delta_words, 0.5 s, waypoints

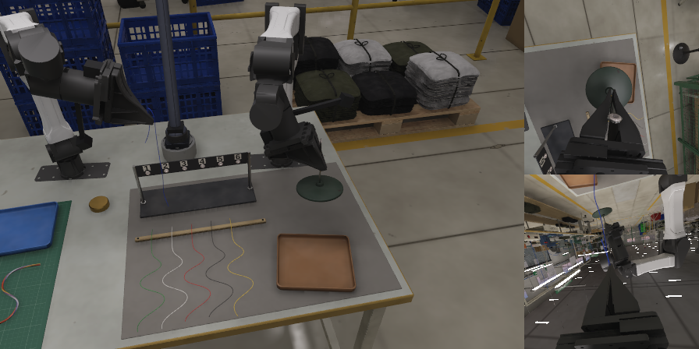R -218 441 659, 96 28 8, -10 5 99, 0. L 123 553 662, 39 90 -22, -20 -15 -97, 3. Camera 1581, 0 66 75, 100 0 0

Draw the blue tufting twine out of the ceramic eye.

R right 0 L right 0 close 3
